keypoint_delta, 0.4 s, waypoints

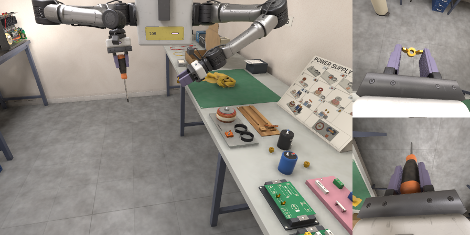R -227 293 909, 10 97 -23, -94 1 -35, 29. L 25 369 923, -85 51 -14, -16 1 99, 39. Base. Camera 1429, 0 52 85, 100 0 0

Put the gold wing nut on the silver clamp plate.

R501500501474500489529500509 L502500500501500493498500508 B543506638
